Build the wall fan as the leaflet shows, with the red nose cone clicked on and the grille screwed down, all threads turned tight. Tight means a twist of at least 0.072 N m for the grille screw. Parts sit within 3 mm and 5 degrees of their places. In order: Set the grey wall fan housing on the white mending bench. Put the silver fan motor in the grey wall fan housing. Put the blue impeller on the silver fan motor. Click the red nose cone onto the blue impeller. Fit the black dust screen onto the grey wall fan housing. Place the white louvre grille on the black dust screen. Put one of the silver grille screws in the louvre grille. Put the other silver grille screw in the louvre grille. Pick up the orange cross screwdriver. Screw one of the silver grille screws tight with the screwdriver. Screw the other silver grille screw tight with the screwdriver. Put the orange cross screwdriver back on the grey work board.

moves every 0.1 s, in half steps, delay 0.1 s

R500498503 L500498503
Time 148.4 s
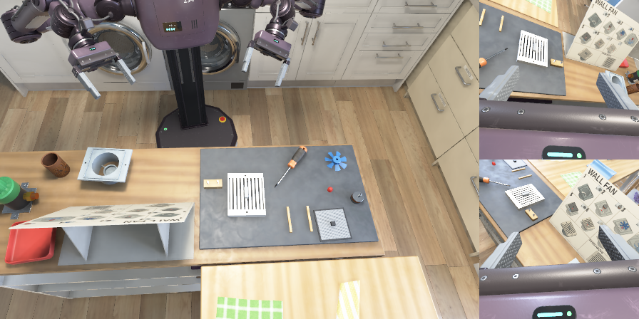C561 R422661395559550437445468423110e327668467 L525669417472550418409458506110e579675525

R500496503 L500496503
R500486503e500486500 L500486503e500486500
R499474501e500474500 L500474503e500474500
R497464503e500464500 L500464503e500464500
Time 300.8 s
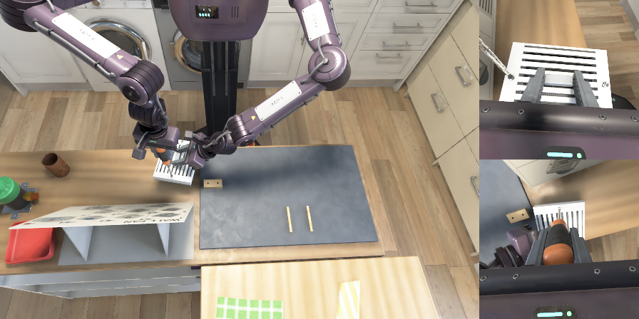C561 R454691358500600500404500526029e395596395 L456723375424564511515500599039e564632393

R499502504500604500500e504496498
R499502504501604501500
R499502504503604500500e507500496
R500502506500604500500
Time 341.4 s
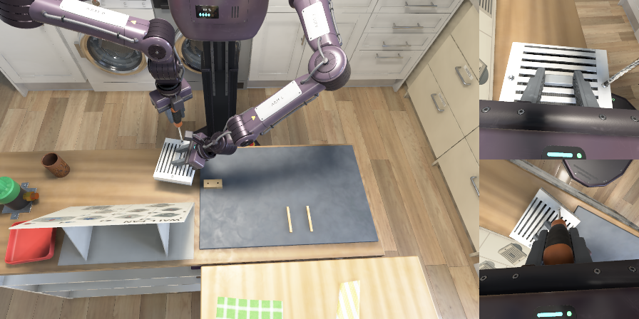C561 R460690393500600500582500557029e391596398 L456723375424564511514500599039e564632393

R501490501500456500500e504486501
R500494500500416500500e504484501
R500496500500400500500
R500498500500398500500
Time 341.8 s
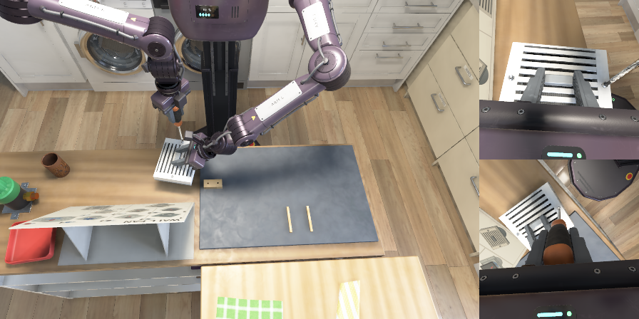C561 R460689393500600500541500591029e391594399 L456723375424564511514500599039e564632393

R500500500500398500500e506488500
R500500500500396500500
R500498500499396501500
R501498499499396499500e507488501
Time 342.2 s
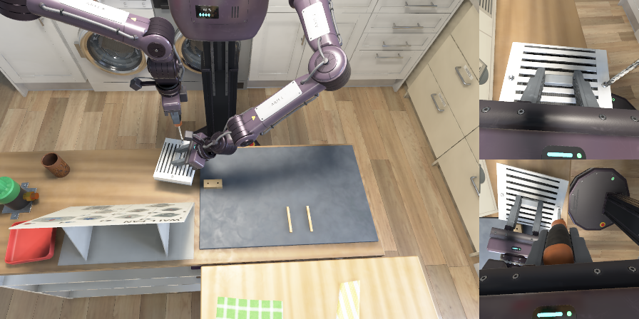C561 R460689393500600500473500596029e392592399 L456723375424564511514500599039e564632393

R501498499500398500500
R501498501500396500500
R503498503500396500500e506488500
R501500501500398500500
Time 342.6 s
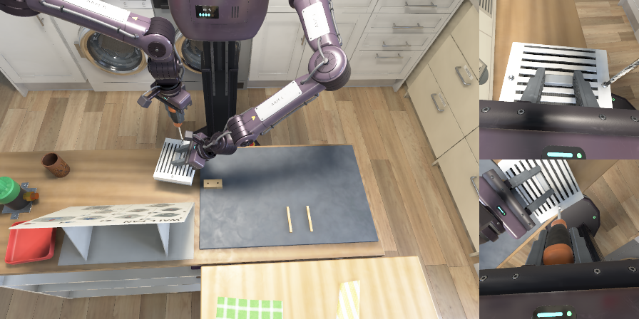C561 R460689392500600500412500548029e393590399 L456723375424564511514500599039e564632393

R501500501500396500500
R501498501500396500500e508486500
R503498503500398500500
R503498503500398500500
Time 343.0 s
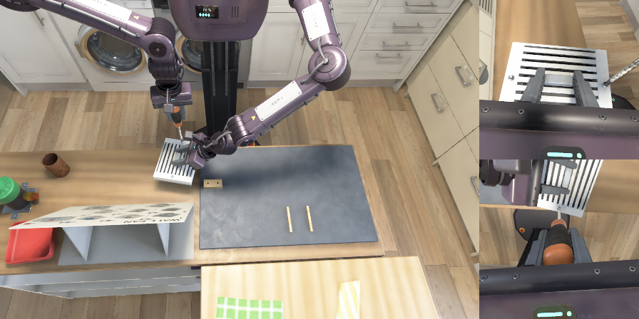C561 R460689392500600500407500462029e395586399 L456723375424564511514500599039e564632393

R503498503500396500500e507484501
R502498504500396500500
R502498504500396500500
R502500504500396500500e507486501
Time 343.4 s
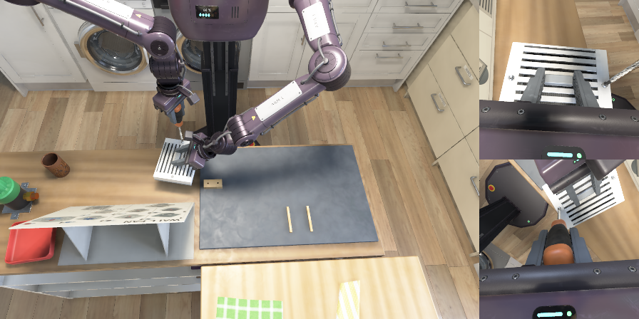C561 R461689393499600500453500411029e397584399 L456723375424564511514500599039e564632393

R500500503500396500500
R499498504500396500500e500498500
R500498506500398500500e496508499
R499500504500406500500
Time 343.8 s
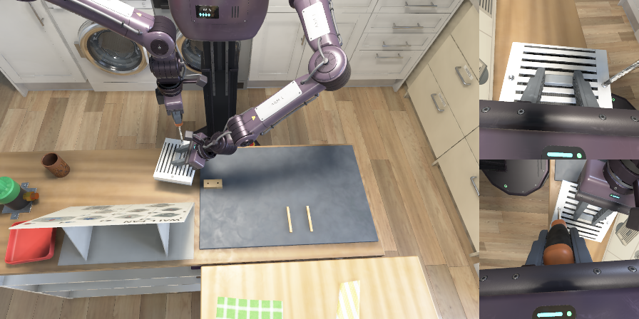C561 R461689393500600500531500405029e398582400 L456723375424564511514500599039e564632393

R499506501500440500500
R500510500500486500500
R501508501500540500500
R501502501500584500500
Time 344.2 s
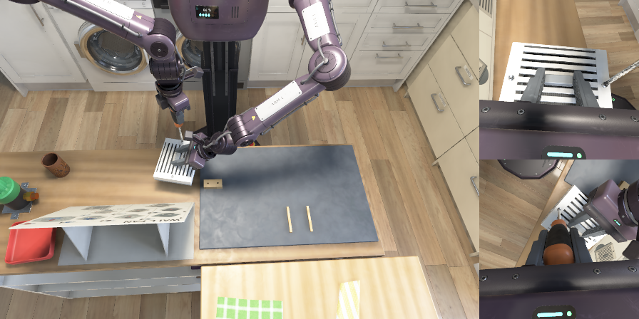C561 R461691393500600500551500414029e397583399 L456723375424564511514500599039e564632393

R501502501500602500500
R500502500501606499500e497514497
R500502500501604499500
R500502500500604500500
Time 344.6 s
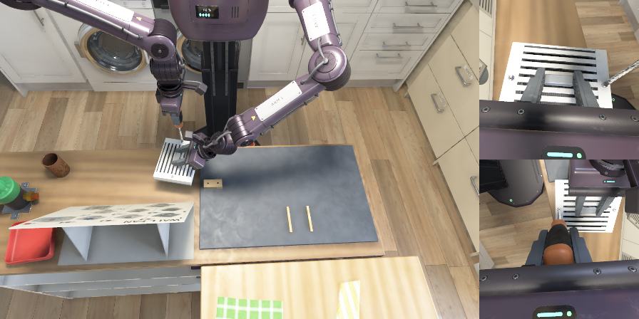C561 R461691393500600500476500403029e396586399 L456723375424564511514500599039e564632393

R499502501500606500500
R499502501499606499500e493514499
R499502501499604499500
R499502501500604500500
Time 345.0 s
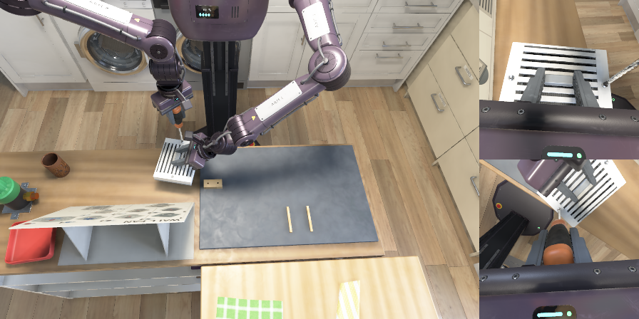C561 R460691392500600500414500449029e394589398 L456723375424564511514500599039e564632393

R499502501501606499500e494514500
R499502501501606499500e499504501
R500502503500604500500
R500502503500604500500e500510497
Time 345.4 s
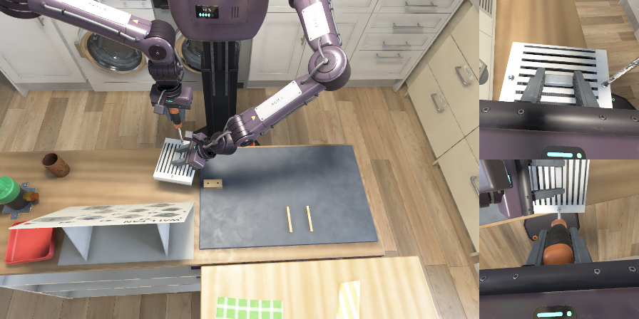C561 R460691392499600500403499526029e394591398 L456723375424564511514500599039e564632393

R499502504500606500500
R499502504499606499500
R499502504499604499500e494512500
R500502503501604499500
